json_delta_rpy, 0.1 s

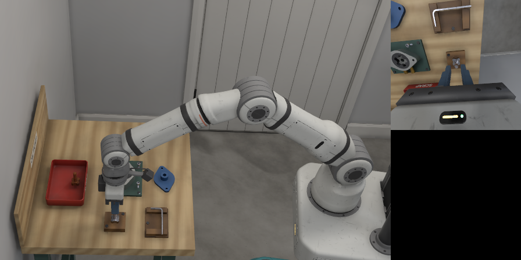R 695 170 83, 0 0 -100, -13 99 0, 24. Camera 493 1197 1427, 1 -71 -70, -99 -10 9

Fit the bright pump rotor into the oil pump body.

{"arm": {"position": {"x": 0.5, "y": 0.2, "z": -3.2}}}
